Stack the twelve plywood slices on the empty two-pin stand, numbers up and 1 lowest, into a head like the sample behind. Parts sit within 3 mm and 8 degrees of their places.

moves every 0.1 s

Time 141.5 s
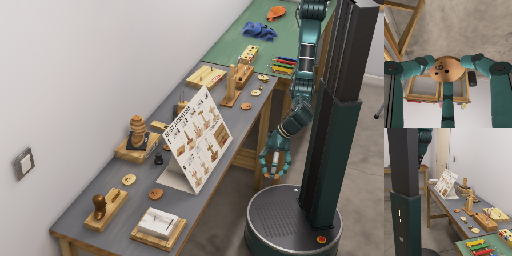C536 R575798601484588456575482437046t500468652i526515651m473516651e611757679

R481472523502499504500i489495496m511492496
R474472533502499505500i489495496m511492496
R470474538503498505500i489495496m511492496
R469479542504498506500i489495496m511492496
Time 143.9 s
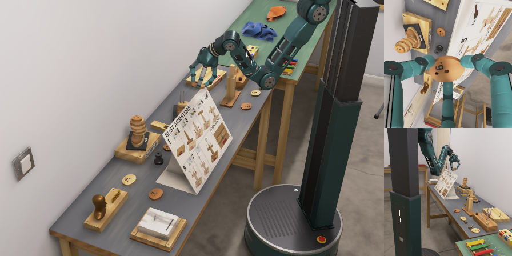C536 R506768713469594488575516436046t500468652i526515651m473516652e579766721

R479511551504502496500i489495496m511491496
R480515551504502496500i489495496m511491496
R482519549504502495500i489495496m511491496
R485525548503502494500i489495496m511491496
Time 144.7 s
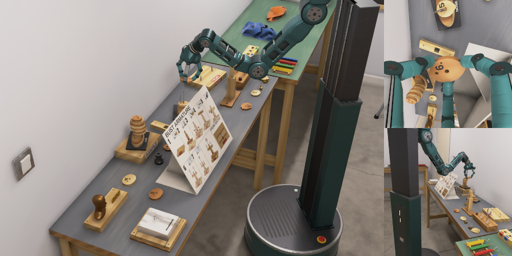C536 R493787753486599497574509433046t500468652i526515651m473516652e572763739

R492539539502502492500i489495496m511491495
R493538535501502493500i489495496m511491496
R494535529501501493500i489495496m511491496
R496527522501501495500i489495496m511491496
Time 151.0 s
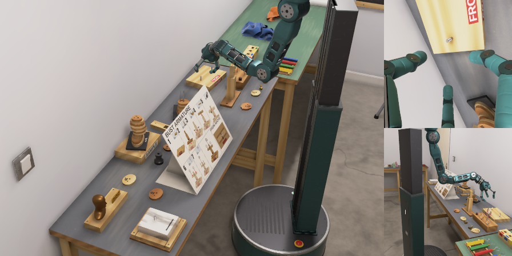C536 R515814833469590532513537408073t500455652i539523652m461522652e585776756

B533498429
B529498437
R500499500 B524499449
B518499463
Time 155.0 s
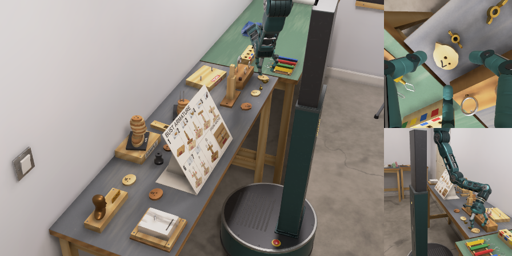C536 R599834859500600500400500498073t500455652i539523652m461522652e586767793

hold
hold
hold
R501507503500502500500t500501500i498499500m502499500
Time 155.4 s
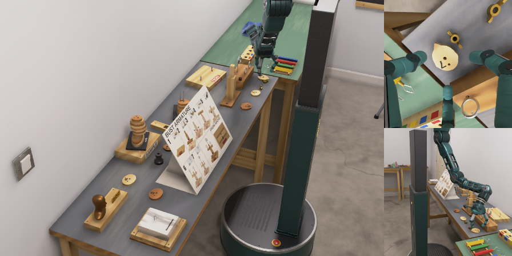C536 R599834859500600500400500498073t500455652i539523652m461522652e586766794

R502515506500505500500t500505500i493496499m507496499
R502521507500506500500t500501500i498499500m502499500
R502522505501505500500t500506499i494496499m507496499
R501519503t500500501i501501501m499500501
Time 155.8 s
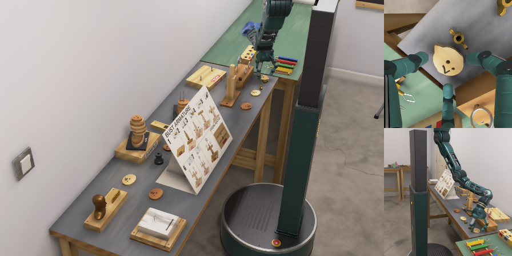C536 R600842862500600500400500505064t500458652i535520652m466520652e586761801

R500513501t500503500i496498500m504497500
R500506500t500500501i501501501m498501501
hold
hold
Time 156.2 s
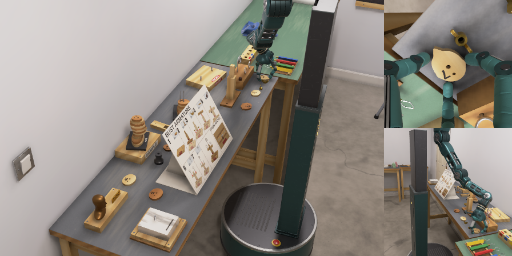C536 R600845862500600501400500506061t500460653i533519652m467519652e586759803

R500501499t500503500i498499500m502499500
Rt500505500i496498500m504498500
Rt500505500
Rt500505500i496498500m504498500
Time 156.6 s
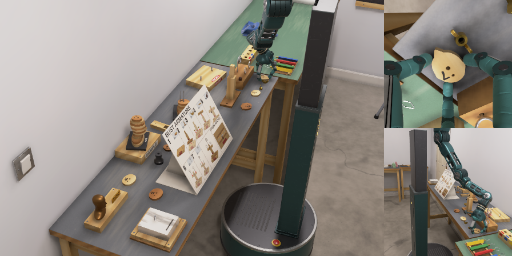C536 R600845862500600501400500506055t500464653i531518652m470517652e586760803

Rt500505500i496498500m504498500
Rt500501500i500500501m501500500
Rt500505498i495497498m505497498
Rt500509497i489494496m511494496
Rt500512496i486492495m514492495
R500496500
R500490500
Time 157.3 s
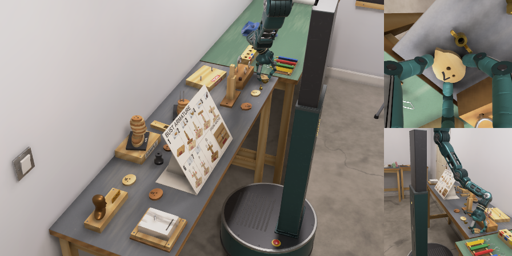C536 R600845862500600500400500506050t500466652i529517652m472516652e586760803

R500483500
R500481499
R500484499
R500489500
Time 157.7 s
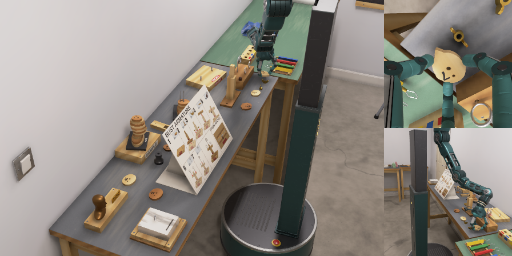C536 R600838862500600501400500506050t500466652i529517652m472516652e586763799

R500495500
hold
hold
R502491501501501500500
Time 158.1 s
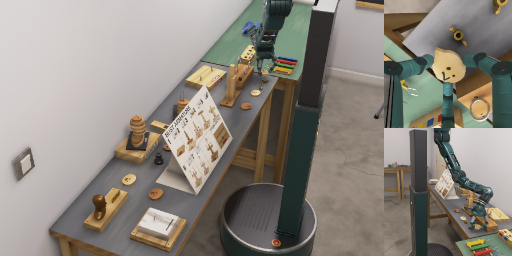C536 R600837862500600501400500506050t500466652i529517652m472516652e586763799

R505482503503501499500
R507472507508502499500
R506466511513503499500
R504462515516503499500
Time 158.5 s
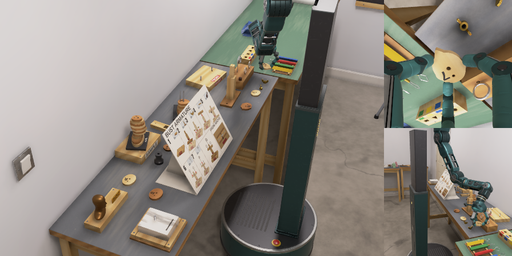C536 R602826865501599511400500509050t500466652i529517652m472516652e587766794

R501461519518503498500
R498459524518503498500
R496458527517504499500
R496456531514504500500
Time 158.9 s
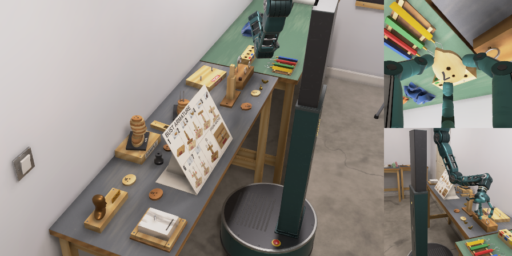C536 R602809875504593535401499513050t500466652i529517652m472516652e586767792

R496458532510503501500
R496461530507502502500
R496467526504502502500
R497476519502502501500
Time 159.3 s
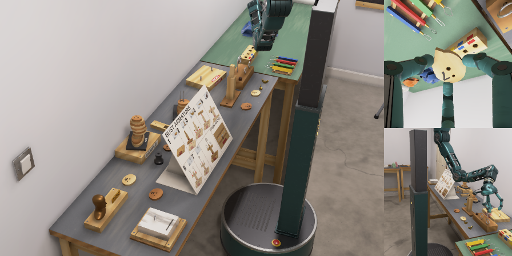C536 R600793887504589545402495517050t500466652i529517652m472516652e585761801

R498484512
R499493505501501500500t500510497i486493495m514494495
Rm514494495
Rm514494495
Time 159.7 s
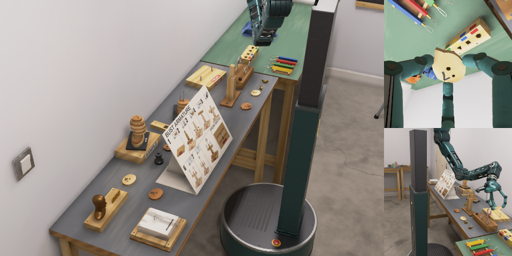C536 R599789890504589546402495519050t500466652i529517652m472516652e585758805

Rm514494495
Rm514494495 B499500501
Rm514494495 B494500507
Rm514494495 B484500519
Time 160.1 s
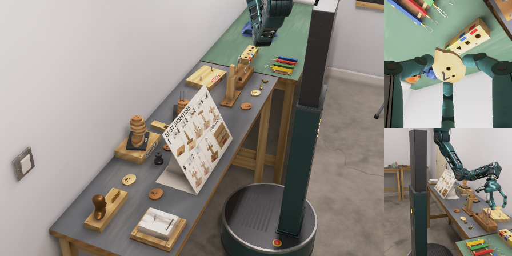C536 R599789890504589546402495517050t500466652i529517652m472516652e585758804

R501499499m514494495 B472499534
Rm514494495 B460498548
R503498498i486493495m514494495 B451497559
Ri486493495m514494495 B443497566
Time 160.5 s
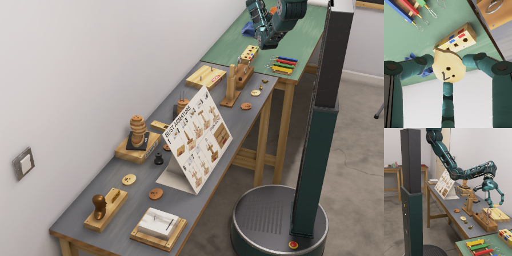C536 R593789882497588547400495503050t500466652i529517652m472516652e591758797

Ri486493495m514494495 B438496572
Ri486493495m514494495 B435496577
R500501501500499500500i486493495m514494495 B435495579
Ri486493495m514494495 B437495576
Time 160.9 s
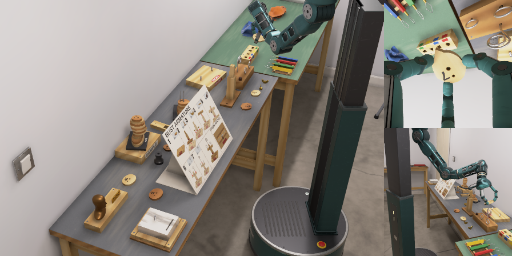C536 R589789870487588545402495480050t500466652i529517652m472516652e605758786

Ri486493495m514494495 B441496571
Ri486493495m514494495 B447497561
Ri486493495m514494495 B456497552
Ri486493495m514494495 B466498541
